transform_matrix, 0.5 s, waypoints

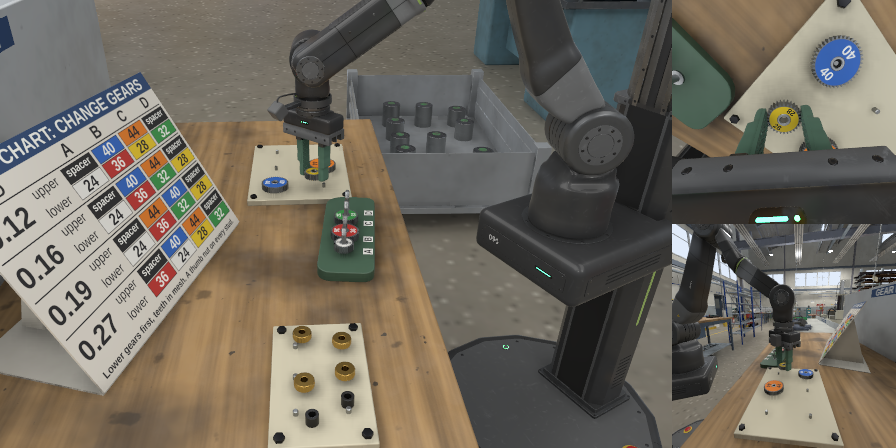R 455 -292 49, 0 0 -100, 39 -92 0, 36. Camera 924 622 529, -43 -75 -50, -87 49 0
matrix: 0.922 0.388 -0.001 0.455 0.388 -0.922 0.001 -0.292 -0.001 -0.002 -1.000 0.049; gripper: 0.036

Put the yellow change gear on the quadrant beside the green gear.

matrix: 0.572 0.820 -0.001 0.455 0.820 -0.572 -0.002 -0.200 -0.002 0.000 -1.000 0.094; gripper: 0.028
